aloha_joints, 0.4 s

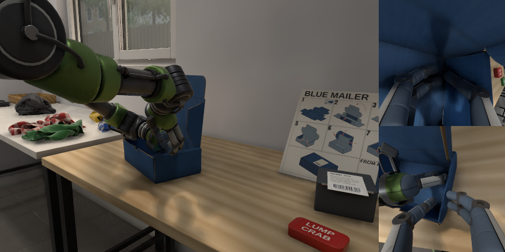R joints -12 -17 100 55 -61 71, 428 -50 107, 42 21 -88, 9 -98 -19, 19, tips 0 -19 146, 12 17 147, -12 18 147. L joints -9 10 44 92 -69 30, 503 -26 23, 37 -60 -71, -20 -80 57, 6, tips 0 13 143, 12 -15 145, -12 -5 142. Torso joints 774. Base. Camera -72 -619 330, 70 68 -21, 70 -72 1
[-0.161, 0.177, 0.767, 1.609, -1.203, 0.531, 0.04, 0.000, 0.013, 0.143, 0.012, -0.015, 0.145, -0.012, -0.005, 0.142, -0.208, -0.289, 1.750, 0.956, -1.070, 1.240, 0.15, 0.000, -0.019, 0.146, 0.012, 0.017, 0.147, -0.012, 0.018, 0.147, 0.774, 0.000, 0.000, 0.000]

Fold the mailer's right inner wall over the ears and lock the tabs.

[-0.161, 0.179, 0.764, 1.609, -1.204, 0.530, 0.11, 0.000, 0.016, 0.144, 0.012, -0.016, 0.146, -0.012, -0.015, 0.146, -0.208, -0.290, 1.750, 0.956, -1.070, 1.239, 0.15, 0.000, -0.020, 0.146, 0.012, 0.018, 0.147, -0.012, 0.019, 0.147, 0.774, 0.000, 0.000, 0.000]
